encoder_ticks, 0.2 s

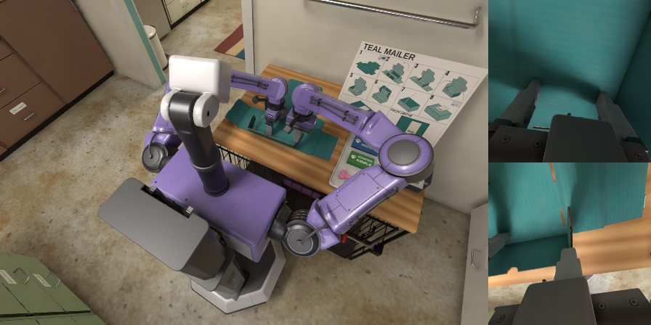R joints 135 30 59 110 -28 -89 89, 429 -88 88, -1 0 -100, 2 -100 0, 0. L joints 119 18 60 91 -37 -84 -6, 503 43 15, 0 0 -100, -100 2 0, 85. Torso joints 436. Base. Camera -126 -226 798, 43 32 -85, 50 -86 -7
3584,2393,2715,3296,1727,1035,3056,0,3401,2251,2726,3082,1631,1087,1981,85,436,0,0,2048

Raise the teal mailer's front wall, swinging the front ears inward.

3532,2369,2720,3224,1704,1028,3028,0,3389,2246,2716,3082,1614,1104,1988,86,437,0,0,2048
